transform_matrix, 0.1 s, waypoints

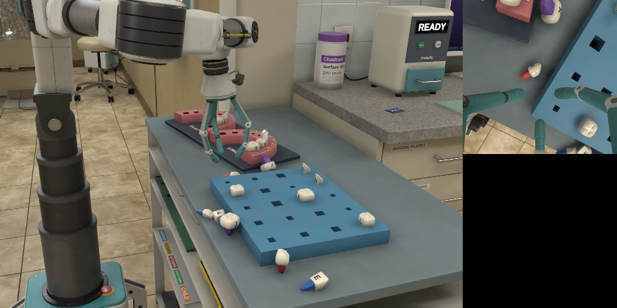R 396 -275 87, 10 -5 -99, 3 -100 5, 48, tips 0 -30 199, 26 15 199, -26 15 199. Base. Camera 66 -1328 527, 29 88 -37, 95 -31 2
matrix: 0.995 0.030 0.097 0.396 0.035 -0.998 -0.051 -0.275 0.096 0.054 -0.994 0.087; gripper: 0.048; thumb: 0.000 -0.030 0.199; index: 0.026 0.015 0.199; middle: -0.026 0.015 0.199
base: 0.000 0.000 0.000

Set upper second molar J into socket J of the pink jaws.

matrix: 0.997 0.056 0.061 0.374 0.059 -0.998 -0.037 -0.360 0.059 0.041 -0.997 0.087; gripper: 0.047; index: 0.026 0.016 0.199
base: 0.000 -0.001 0.000
